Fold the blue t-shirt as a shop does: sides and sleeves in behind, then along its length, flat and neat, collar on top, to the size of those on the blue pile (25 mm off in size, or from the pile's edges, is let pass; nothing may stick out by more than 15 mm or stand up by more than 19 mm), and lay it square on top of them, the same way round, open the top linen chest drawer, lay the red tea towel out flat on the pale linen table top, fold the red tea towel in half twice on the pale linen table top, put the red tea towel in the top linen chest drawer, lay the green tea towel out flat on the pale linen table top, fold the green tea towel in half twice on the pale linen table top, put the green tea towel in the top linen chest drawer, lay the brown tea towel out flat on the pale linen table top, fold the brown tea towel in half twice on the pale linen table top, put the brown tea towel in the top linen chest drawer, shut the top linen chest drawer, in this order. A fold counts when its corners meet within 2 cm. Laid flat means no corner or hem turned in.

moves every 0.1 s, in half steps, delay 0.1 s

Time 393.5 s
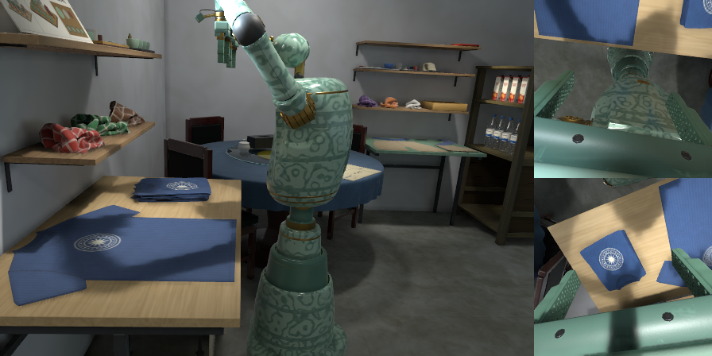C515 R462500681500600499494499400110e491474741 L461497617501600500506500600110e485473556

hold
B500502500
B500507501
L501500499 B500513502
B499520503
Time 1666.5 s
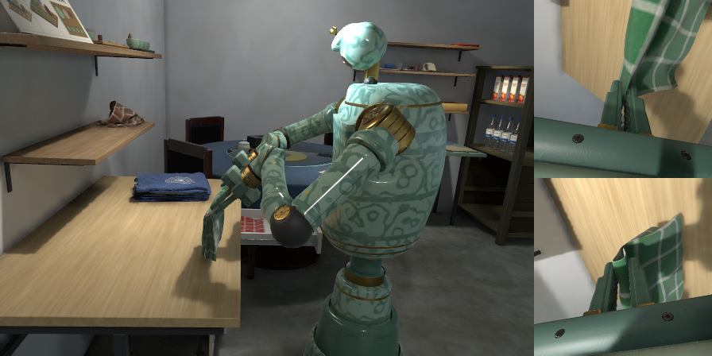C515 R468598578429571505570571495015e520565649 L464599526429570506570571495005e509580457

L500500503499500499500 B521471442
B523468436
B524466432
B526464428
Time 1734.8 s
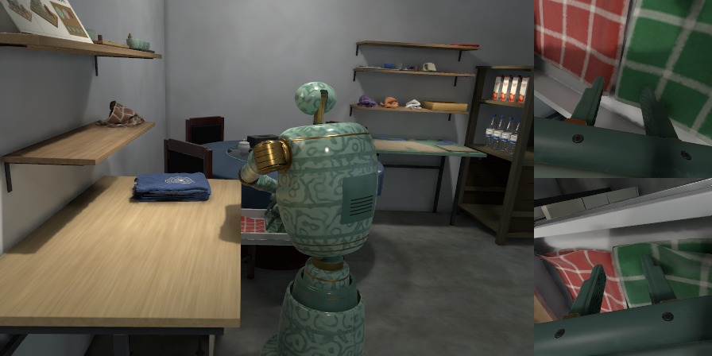C515 R514690751450587498587550503044e608627730 L514690700450587498587550503043e486610667

L501506499
hold
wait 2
R503502500 L501504499
R506502500 L506504500
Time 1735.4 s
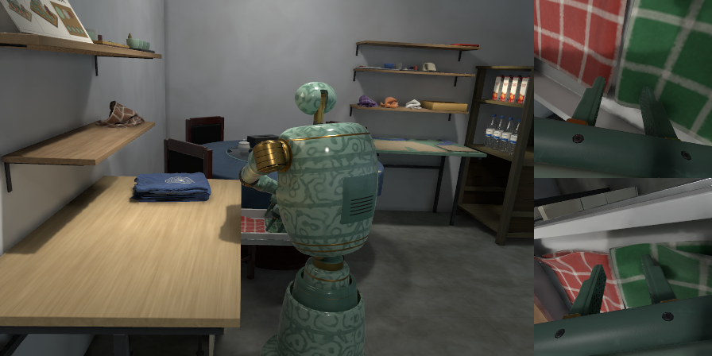C515 R514691751450587498587550503044e608627729 L514690700450587498587550503042e486610667

R510500501 L510504498
R513500501 L511502500
R511500500 L511502500
R510500498 L511502500
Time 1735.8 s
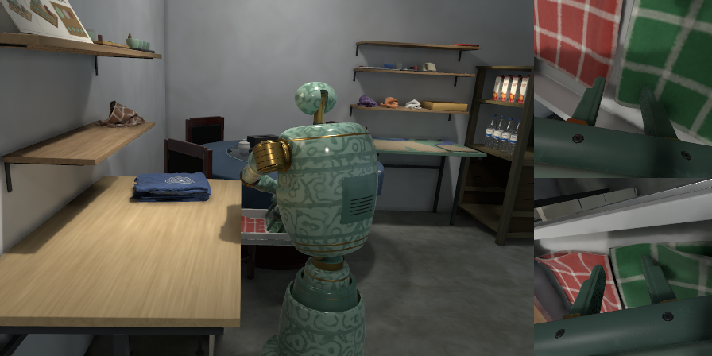C515 R516691751450587498587550503043e610627730 L516690700450587498587550503043e488611667

R511500500500500500503 L510502498500500500503e508514494
R511500500500500500503 L511502497
R513500498 L513504498
R511500500 L511504500
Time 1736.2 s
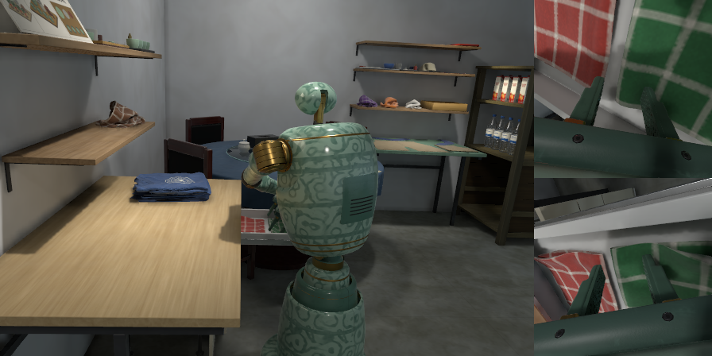C515 R518691751450587498587550503046e613626729 L518690700450587498587550503045e490612667

R510500501499500499500 L510504498
R506504500500500489500 L506506497500500489500
R500506500501500479500 L501510499501500476500
R496508499502500472500 L497512500501500470500
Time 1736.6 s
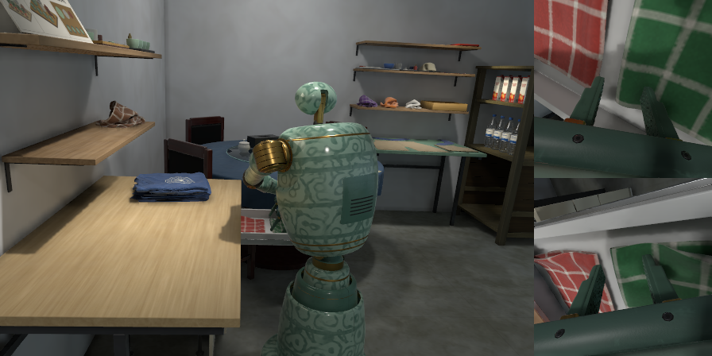C515 R520691751455589498589545503046e611625731 L520690700455589498589545503045e487613665

R497508500501500470500 L497512500501500470500
R499508499501500470500 L499512499501500470500
R499508499501500473500 L499510499502498472500
R499506499502500472500 L499510499502498469500
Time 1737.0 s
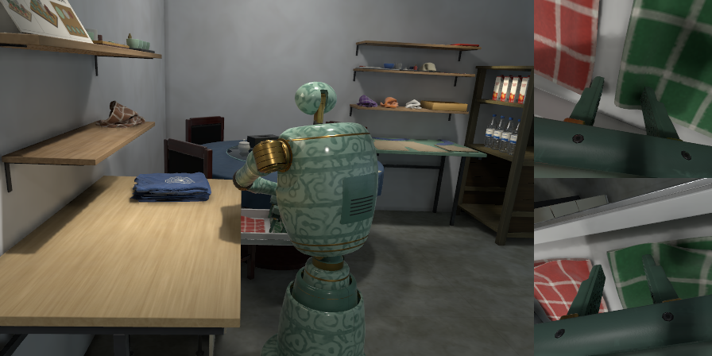C515 R519692751474597499597526503046e600624732 L520692700475597499597525503045e477614661

R499506499501500470500 L499508499502500469500
R497506500501500470500 L497508500501500470500
R497504500501500473500 L497506500501500473500
R499502499501500484500 L497502500502500483500
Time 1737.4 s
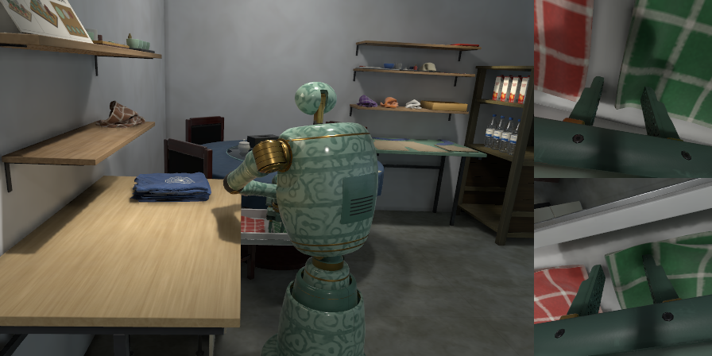C515 R519694751495600500600505504046e588622732 L519693700496600499600504504046e468617654

hold
hold
hold
hold
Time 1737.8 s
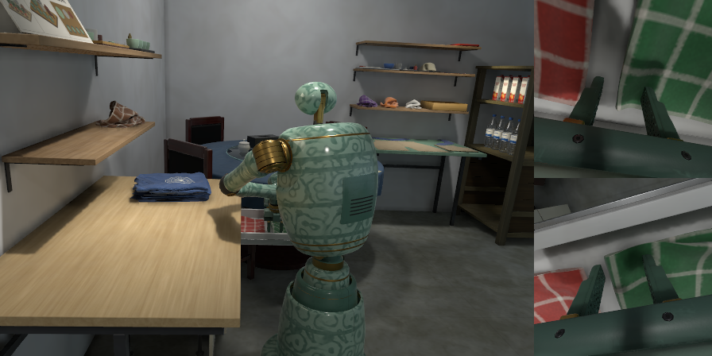C515 R519694751500600500600500504046e587621732 L519694700502600500600498504046e467618653

L501500499
hold
L503502497
hold
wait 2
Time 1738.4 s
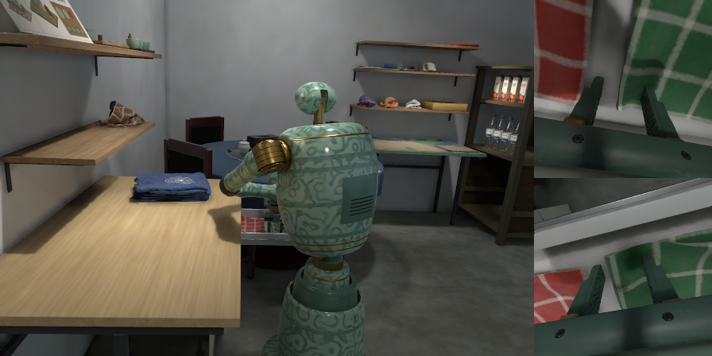C515 R519694751500600500600500504046e587621732 L519694700502600500600498504046e467618653

L500502500499500501500
R503500500500500500495 L501502499500500503496
L503502500
R503500500500500500496 L504502498500500503493
R503500500 L504502498
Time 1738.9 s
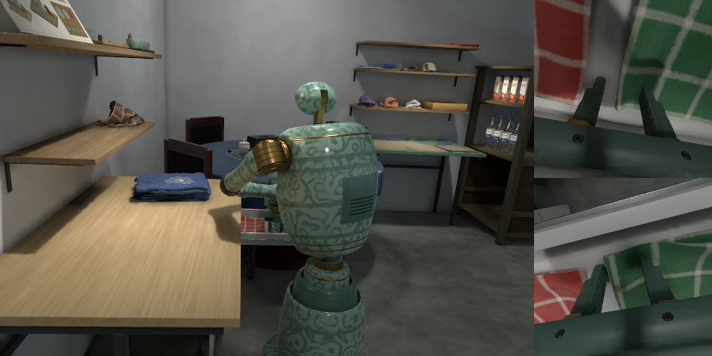C515 R519694751500600500600500504037e587621732 L520694700501600500600499504037e468618654

R504498498500500500495 L504502498500500500495
R504498498
R504500498500500500495 L503502500500500500496
R503500500 L504502498
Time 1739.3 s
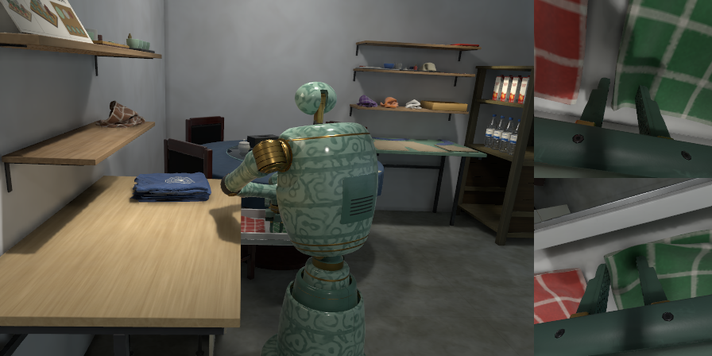C515 R520694751500600500600500504027e588622733 L520694700501600500600499504028e469618654

R503500500500500500496 L504502498499500501495
R504500501 L504502498
R506500500500500500495 L504502498501500501496
L506502500
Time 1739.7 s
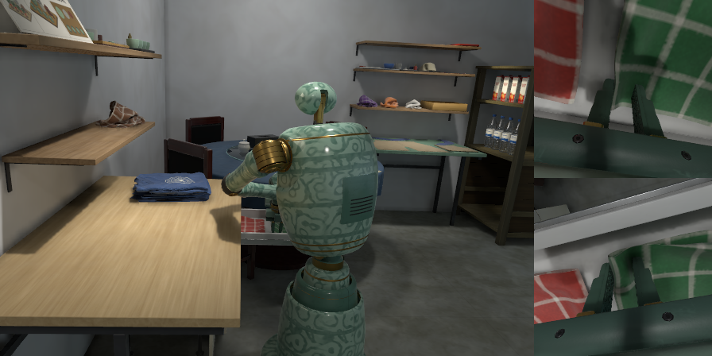C515 R521694751500600500600500504019e589622733 L521694700500600500600500504020e469618654

R504500498500500500495 L506502500500500500494
R506498500 L506502500
R506498500500500500493 L506502500500500500493
R506498500 L507502498
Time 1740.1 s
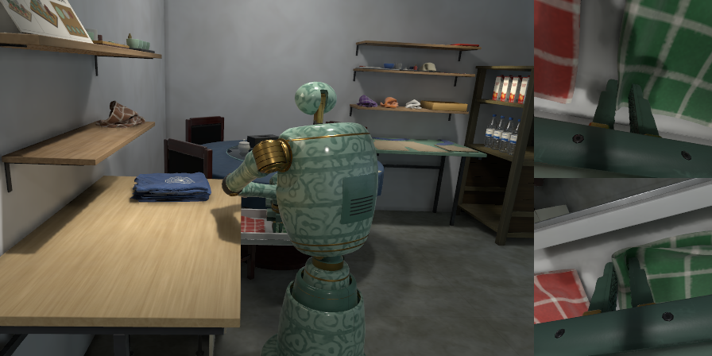C515 R522694751500600500600500504013e590622733 L522694700500600500600500504009e470618655

R506498500500500500494 L508502497500500500495
R506498500500500500494 L508502497500500500495
R506498500500500500494 L507500498
R506498500500500500494 L506500500
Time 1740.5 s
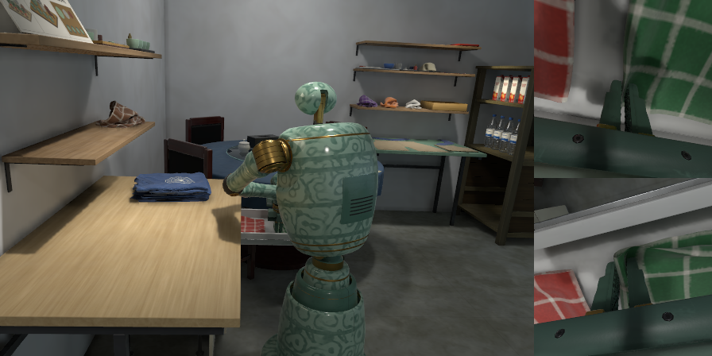C515 R523694751500600500600500504010e591621733 L523694700500600500600500504006e471618655

R503500500500500500495
R500500500500500500495
R500500500500500500495
hold
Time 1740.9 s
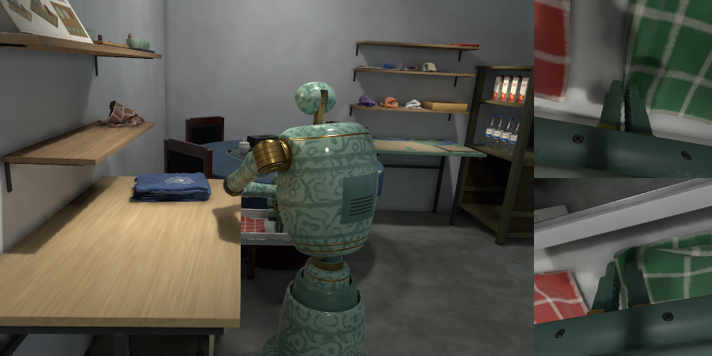C515 R523694751500600500600500504010e591622733 L524694700500600500600500504006e471618655

hold
R503486500 L504488498
R504472498 L507474498
R506462500 L507464498
R506460500 L506462500
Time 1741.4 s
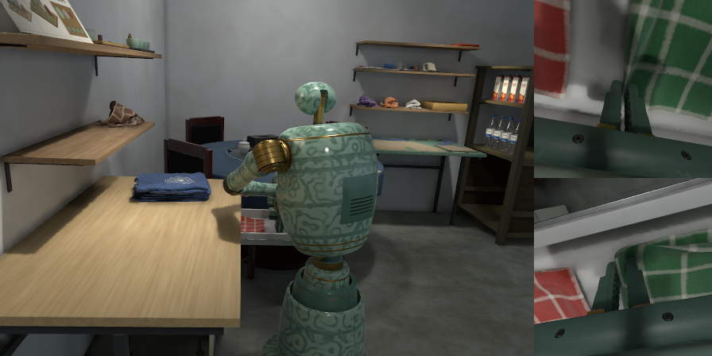C515 R524690751499600500600501504010e593620735 L525690700500600500600500504006e470616656

R506454500 L507456498
R504450498 L507452498
R504446498 L506448500
R506444500 L504444498
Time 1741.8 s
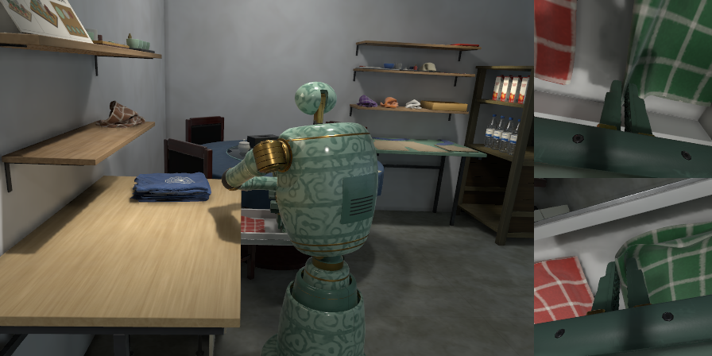C515 R525680751499600500600501504010e596616738 L526681700500600500600500504006e468610659

R506444500 L504442498
R503440500 L503442497
R497438497 L499440499
R493436499 L493438499
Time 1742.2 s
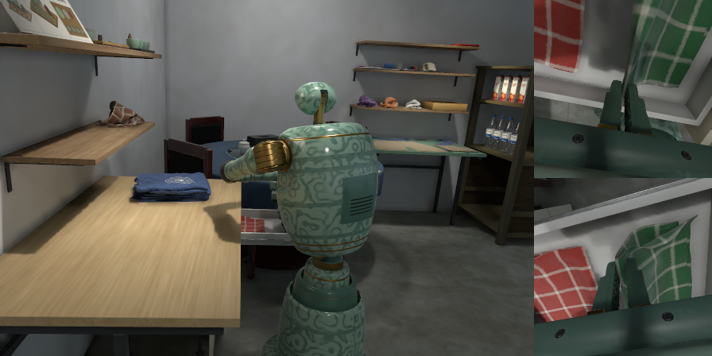C515 R525668751499600500600501504010e597610741 L527669700500600501600500504006e466602661

R486436500500500497500 L487436499
R482438499 L483438498
R476446496 L477446498
R472456498 L472456498
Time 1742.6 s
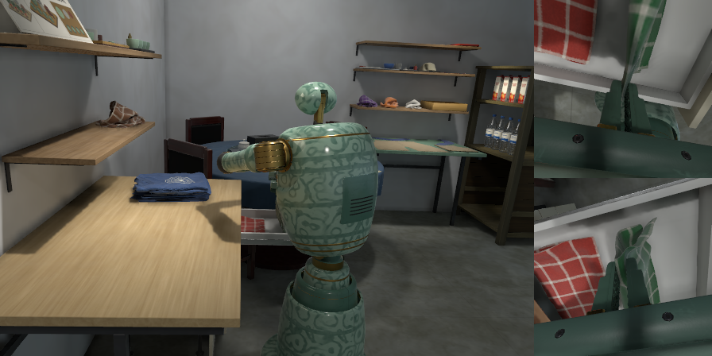C515 R522655751500600500600500504010e593603744 L523655700500600501600500504006e461593662

R465468500500500497500 L466468498499502499500
R458476498500500494500 L458478498500502494500
R448482497500500494500 L448484497500500494500
R442486497501500496500 L440486496500500494500
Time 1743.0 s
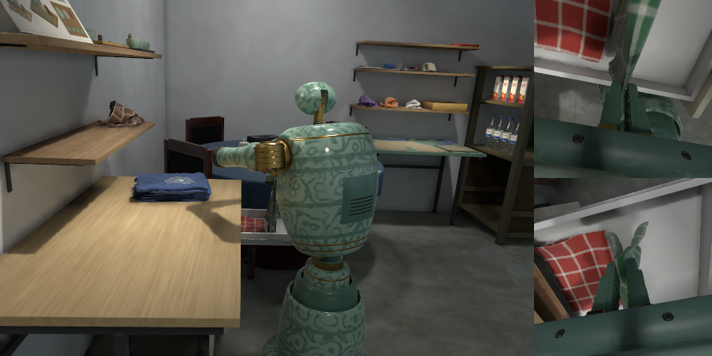C515 R514649751503600500600497504010e582599743 L515649700503600501600497503006e454590657

R440488496501500496500 L442488497500500494500e459506459
R443492496503500494500 L445494497498500493500
R448496497503500494500 L448498497500500494500
R455500498501500496500 L453500497500498494500
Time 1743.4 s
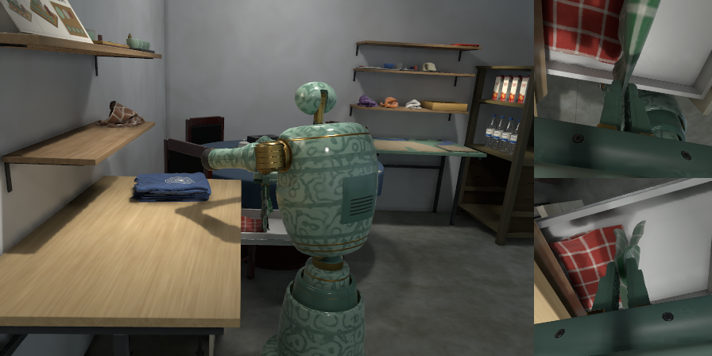C515 R501647750508600500600492504010e567596738 L503648699507600500600493503006e446591648

R458504498501500496500 L458502498500500494500
R458506498501500496500 L459506497500500494500
R460510498503500494500 L460510498500500494500
R465510500501500496500 L466512498500498494500
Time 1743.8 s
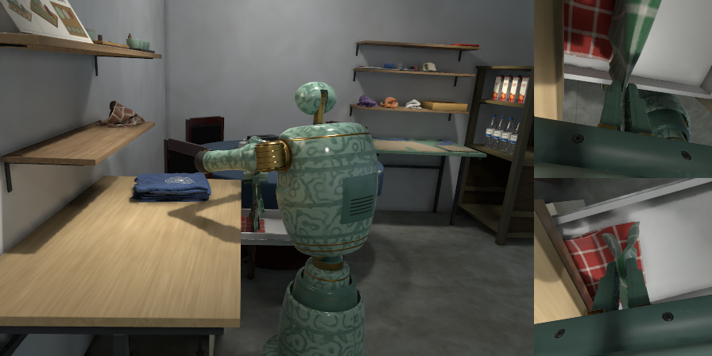C515 R492648750512599500599488504010e554593731 L494649699512599500599488503006e442593642

R479508499 L480508498
R493502499501500499500 L493502499
hold
hold
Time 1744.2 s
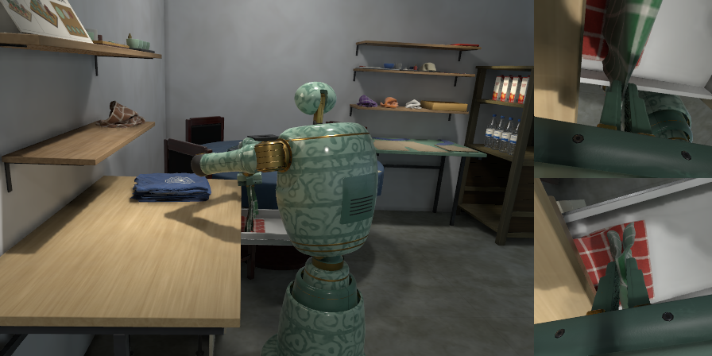C515 R489650750514599501599486504010e550592727 L490650699514599500599486504006e441594640

hold
hold
hold
L500496500
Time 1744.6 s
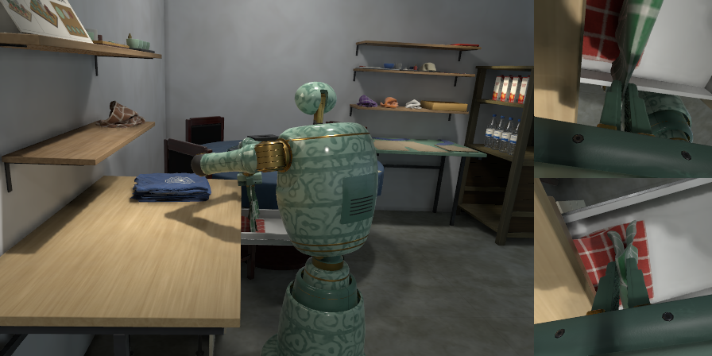C515 R489650750514599501599486504010e550592727 L490650699513599500599487504006e441594640

hold
hold
hold
hold
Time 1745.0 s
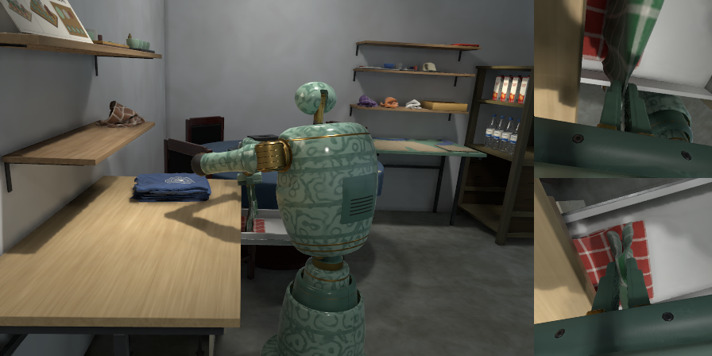C515 R489650750514599501599486504010e550592727 L490650699513599500599487504006e441594640

hold
hold
hold
hold
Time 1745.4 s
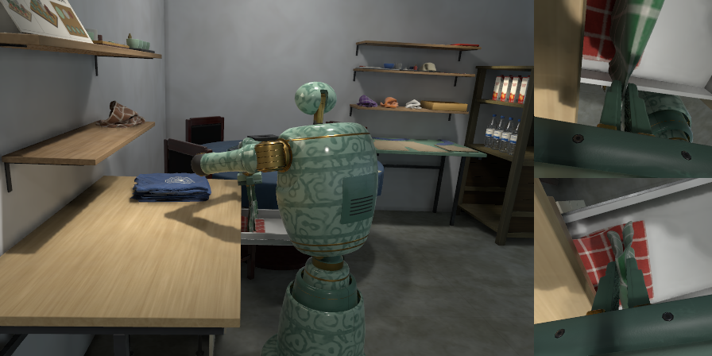C515 R489650750514599501599486504010e550592727 L490650699513599500599487504006e441594640

hold
hold
hold
hold
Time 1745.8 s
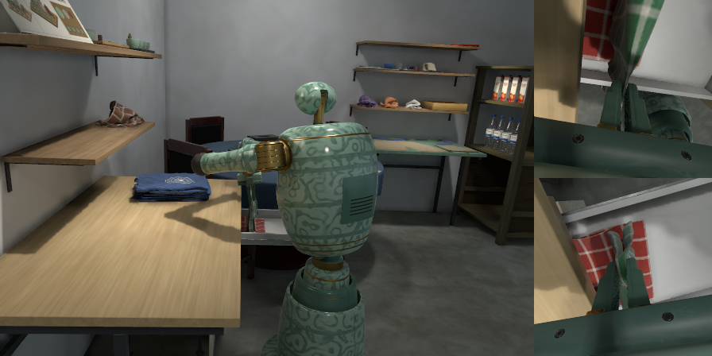C515 R489650750514599501599486504010e550592727 L490650699513599500599487504006e441594640

hold
hold
hold
hold
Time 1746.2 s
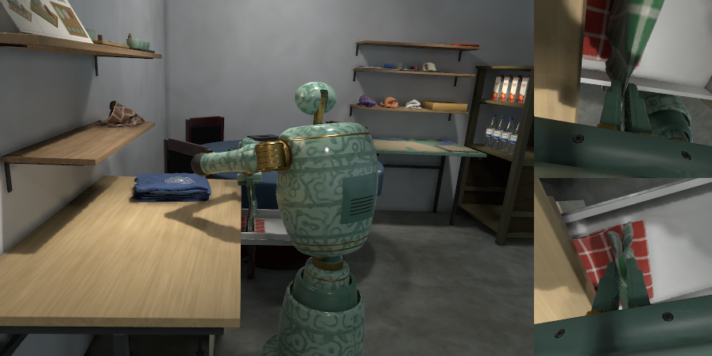C515 R489650750514599501599486504010e550592727 L490650699513599500599487504006e441594640

hold
hold
hold
hold
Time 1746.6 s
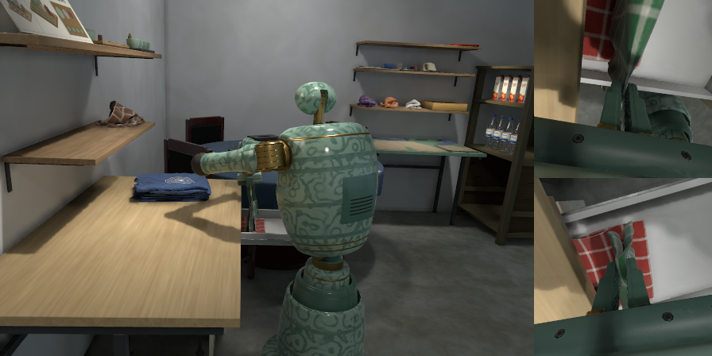C515 R489650750514599501599486504010e550592727 L490650699513599500599487504006e441594640

hold
hold
R508506500 L508506500501500499500
R516512501 L517512500
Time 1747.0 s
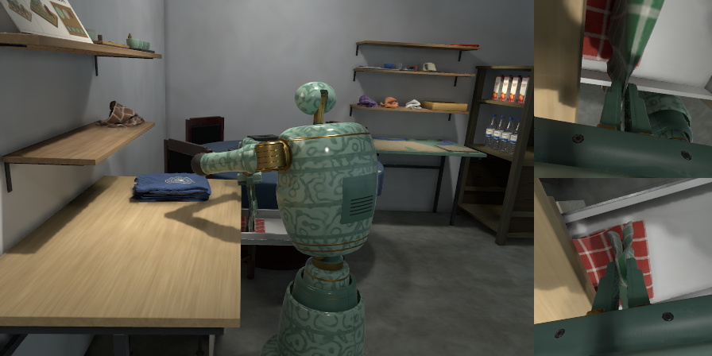C515 R489650750514599501599486504010e550593727 L490650699514599500599486504006e441594640

R521516501500500497500 L521514501500500497500
R520512499 L521512501
R521510498500502497500 L521512498500500497500
R523508499 L521510498
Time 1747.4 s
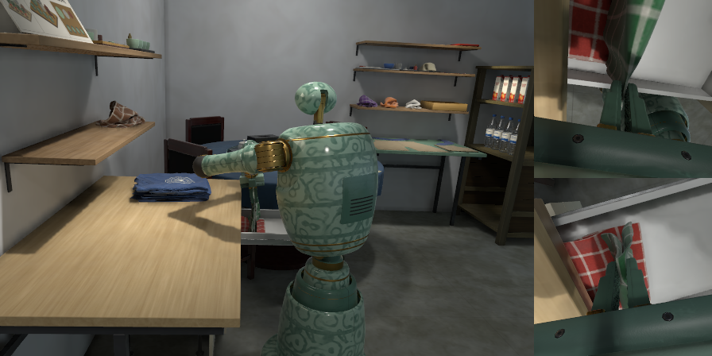C515 R493653750515599501599485504010e554596730 L494653699515599500599485504006e442597641

R524506501500500497500 L523508499500500497500
R524506501 L524506501
R525506499 L525506499
R527506501 L525506499501500499500
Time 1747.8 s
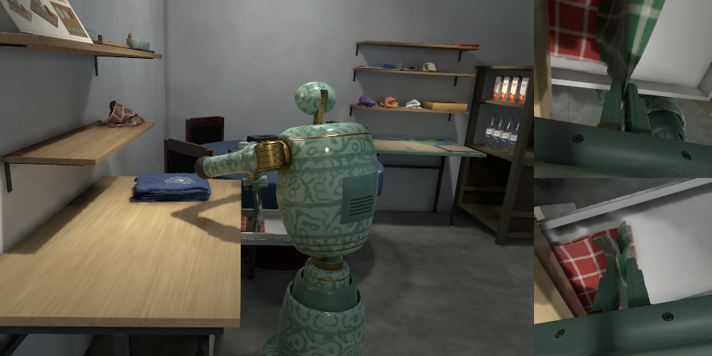C515 R497655750517599501599483504010e559598733 L499655699517599500599483504006e444598643

R527506501 L525506499
R527506501 L527506501501500501500
R525506499500500503500 L527506501500500503500
R527506501 L527506501500500503500
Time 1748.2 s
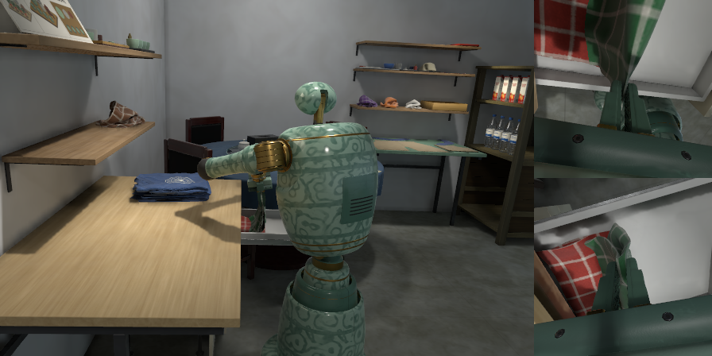C515 R503656750516599501599483504010e566600736 L504657699516599501599484504006e447600646

R527506501500500503500 L527506501500500503500
R528506499499500504500 L528506499499500504500e519510518
R528508499499500504500 L528508499500500506500e520508519
R528510499499500504500 L528510499500500506500e520504519
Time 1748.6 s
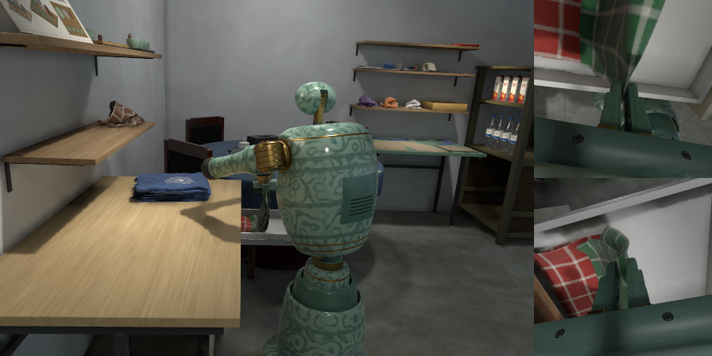C515 R509658750513599501599487504010e574602739 L510658699513599500599487504006e451601650

R527508501500500506500 L528510499500500506500e522502521
R530510501499500507500 L530510498500500506500e523504522
R530512501499500507500 L528510499500500506500e525504521
R530512501500500506500 L528512499500500506500
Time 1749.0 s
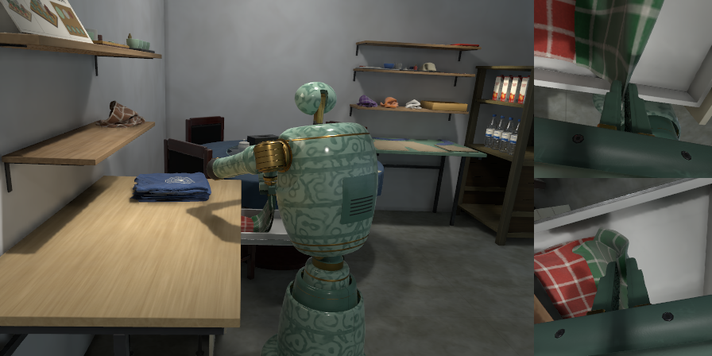C515 R515661751509600500600491504010e583605741 L516661699509600500600491504006e456602654

R530512498500500506500 L530512498500500506500
R530514498500500506500 L532514498500500506500
R531514499500502506500 L531516499500500506500
R531516499499500507500 L532516498500500506500
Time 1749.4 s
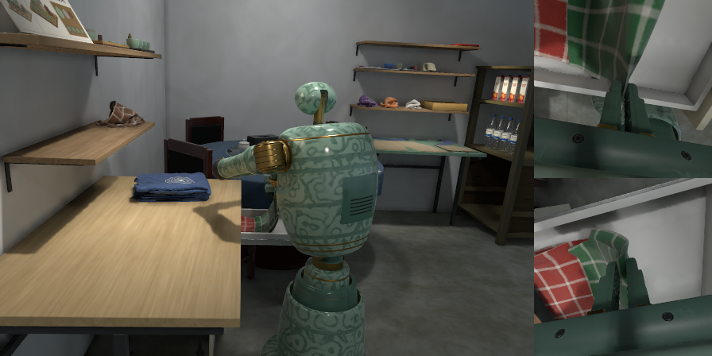C515 R521664751505600501600495504010e591608742 L522664699505600500600495504006e462603658

R531516499499500507500 L530516498500500506500
R528516499500500506500 L528516499499500507500
R527516498500500506500 L527516498500500506500
R527516498 L527516498500500506500
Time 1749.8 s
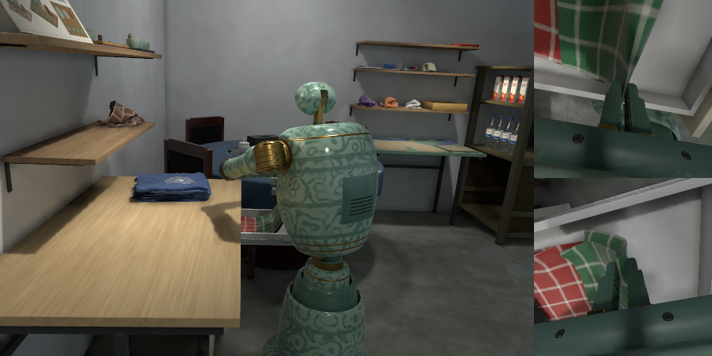C515 R527667751500600500600500504010e600610741 L528667700500600500600500504006e468604662

R525516499499500504500 L524516498500500506500
R523516499500500506500 L524516498500500506500
R521514501 L523516499
R523516499502500504500 L523514499502500504500
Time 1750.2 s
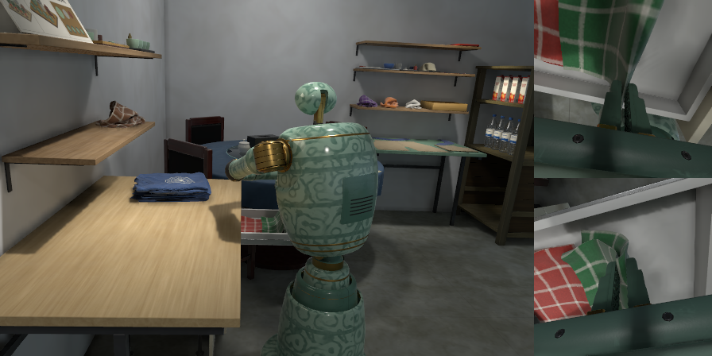C515 R532671750496600500600504504010e606612740 L534671699496600500600504504006e474605665

R521516498500500506500 L521514498500500506500
R521516498 L521516498500500506500
R520516499499500504500 L521518498
R520518499 L518518498500500503500
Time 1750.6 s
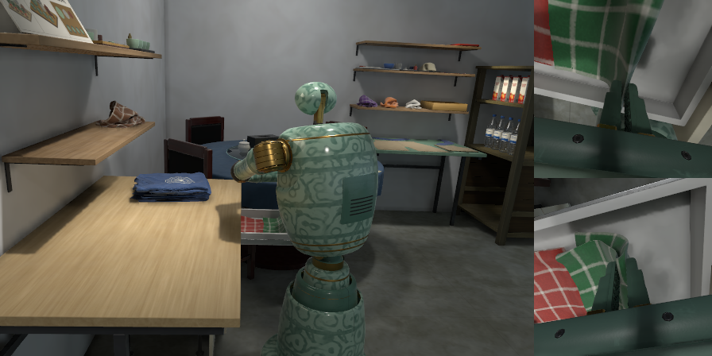C515 R537675750494600500600506504010e612613739 L538675699493600500600507504006e480607666

R520518499500500503500 L518518498
R518518501 L517518500500500503500
R517518500500502503500 L520518499
R517520500 L518520498500500503500
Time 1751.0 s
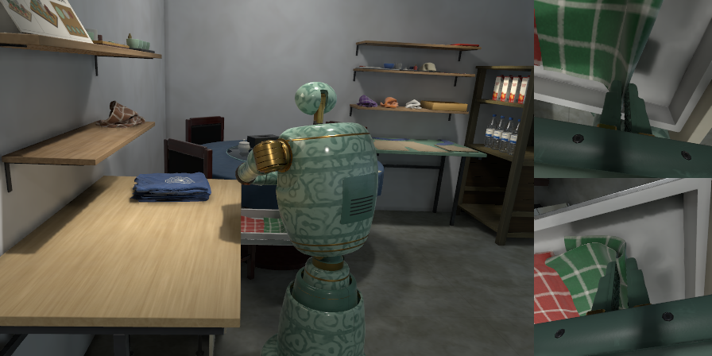C515 R541679750492600499600508504010e616615737 L542679699491600500600509504006e485609667

R517520500500500503500 L517520500
R516518501 L514518500
R510510501501500501500 L510510498
R504502498501500501500 L504502498501500501500
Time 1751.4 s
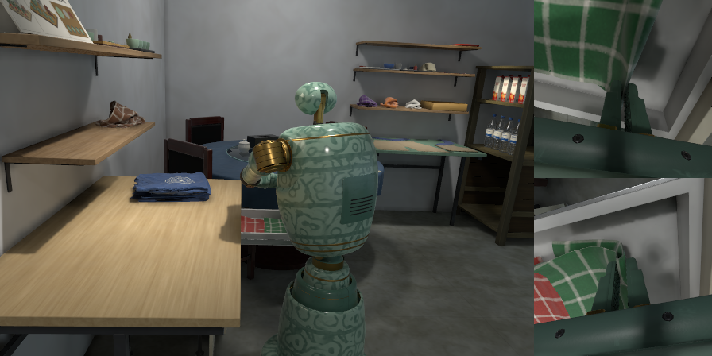C515 R544683751490600499599510504010e619616736 L545683699490600499599510503006e489612667

hold
hold
hold
R494482500500500497500 L496482499499500499500
